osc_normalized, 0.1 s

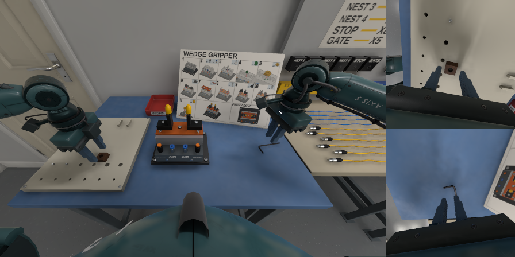R 419 -273 922, 1 0 -100, 98 19 1, 18. L 366 311 904, 0 0 -100, 100 0 0, 43. Base. Head 0 43. Camera 112 0 1245, 73 0 -68, 0 -100 0

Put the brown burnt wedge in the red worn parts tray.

[0.000, 0.000, 0.000, 0.000, 0.000, 0.000, 0.68, 0.000, 0.000, 0.000, 0.000, 0.000, 0.000, 0.21, 0.000, 0.000, 0.000, 0.000, 0.000]
